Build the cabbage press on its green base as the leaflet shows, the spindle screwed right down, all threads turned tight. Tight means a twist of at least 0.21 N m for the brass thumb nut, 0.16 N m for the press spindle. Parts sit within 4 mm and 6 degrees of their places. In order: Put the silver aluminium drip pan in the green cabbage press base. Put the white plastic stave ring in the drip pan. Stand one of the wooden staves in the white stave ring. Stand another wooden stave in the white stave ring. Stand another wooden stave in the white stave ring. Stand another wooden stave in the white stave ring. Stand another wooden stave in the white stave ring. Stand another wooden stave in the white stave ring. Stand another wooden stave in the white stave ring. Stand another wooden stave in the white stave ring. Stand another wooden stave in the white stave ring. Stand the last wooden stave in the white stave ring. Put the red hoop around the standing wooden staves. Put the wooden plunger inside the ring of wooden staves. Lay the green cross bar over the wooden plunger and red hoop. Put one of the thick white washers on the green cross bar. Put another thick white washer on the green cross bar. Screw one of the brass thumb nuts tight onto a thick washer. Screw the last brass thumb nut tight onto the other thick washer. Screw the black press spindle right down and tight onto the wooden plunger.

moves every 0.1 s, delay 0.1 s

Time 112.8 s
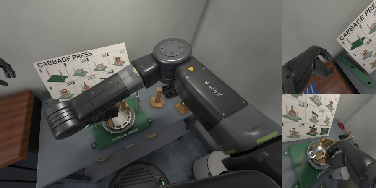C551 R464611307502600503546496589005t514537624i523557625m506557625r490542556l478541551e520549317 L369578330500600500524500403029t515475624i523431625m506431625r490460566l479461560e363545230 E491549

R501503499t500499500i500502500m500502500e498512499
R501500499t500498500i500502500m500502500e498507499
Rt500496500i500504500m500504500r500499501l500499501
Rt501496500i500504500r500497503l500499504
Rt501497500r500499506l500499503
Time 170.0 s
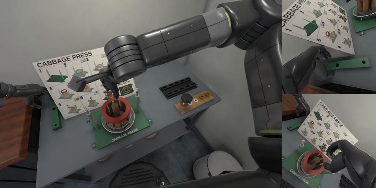C551 R477578319500600501441499581037t515521624i524573625m506573625r490541562l478540555e573519316 L378625332501600500431501427045t515483624i523423625m506423625r490460566l479461560e365557244 E491549

R566487501500499500500r500500502l501499504 L504514500501526501500e508508525
R569495504r500500502 L502508500501518500500
R568498508r500500502
R567499514r500500502e565524459
R565500519e559524455
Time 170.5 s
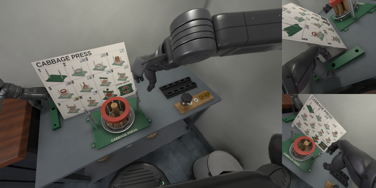C551 R508572321499600501440499580037t515521624i524573625m506573625r490540565l479539560e606526300 L379630332501600500413501451045t515483624i523423625m506423625r490460566l479461560e367559251 E491549

R562500526500499499500
R560500531 L501499499
R557501535
R553501536500499500500
R545504532
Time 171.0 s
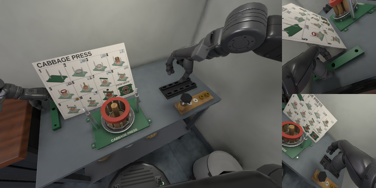C551 R537573336500600501440499580037t515521624i524573625m506573625r490540566l479539560e624538283 L378630332501600500413501450045t515483624i523423625m506423625r490460566l479461560e366559251 E491549

R537506527
R526509518
R517510512
R509508505
hold
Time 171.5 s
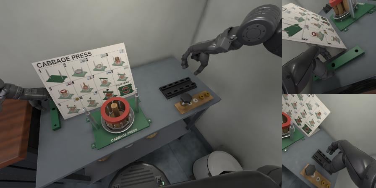C551 R551577347499600500439499579037t515521624i524573625m506573625r490540566l479539560e626542278 L378630332501600500413501450045t515483624i523423625m506423625r490460566l479461560e366559251 E491549

hold
hold
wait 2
R499499500 L500499499
hold
hold
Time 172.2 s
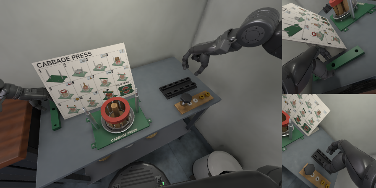C551 R551578347500600501439499579037t515521624i524573625m506573625r490540566l479539560e626542279 L378630332501600500413501450045t515483624i523423625m506423625r490460566l479461560e366559251 E491549

hold
L500507500500500501500
L499515500
L500519500
L500515500t500497500i500503500m500503500
